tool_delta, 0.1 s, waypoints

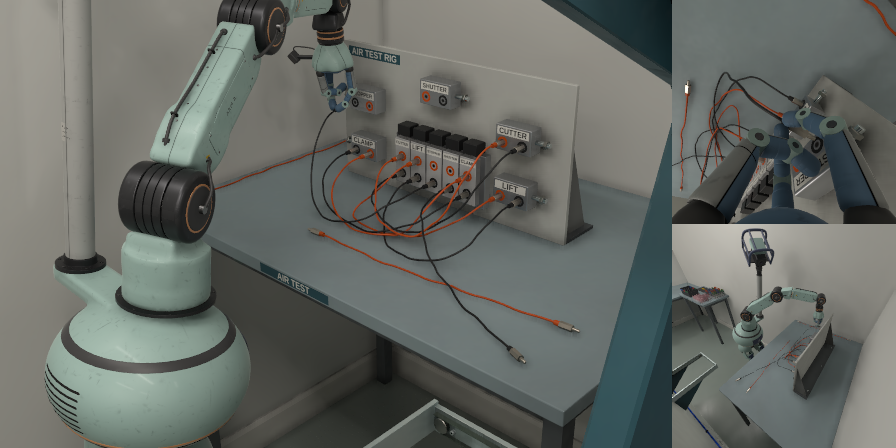R -24 577 1842, 3 100 3, 72 -4 69, 14, tips 0 27 99, 9 2 143, -8 1 143. Base. Camera 778, -2 43 90, 100 4 0

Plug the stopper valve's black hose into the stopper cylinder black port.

R495506497503500500487t500501502i487499493m513498493 B500500500
